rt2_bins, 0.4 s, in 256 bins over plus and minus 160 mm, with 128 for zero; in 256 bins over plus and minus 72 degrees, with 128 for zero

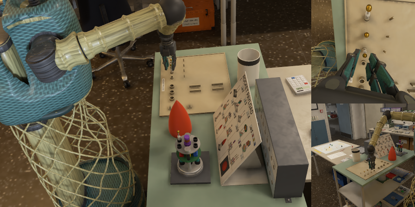R 583 238 72, 0 -1 -100, 92 -39 0, 28. Base. Camera 419 -1478 1349, 2 74 -67, 98 -14 -13

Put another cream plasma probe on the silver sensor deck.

0 128 128 107 128 128 128 192 128 128 128
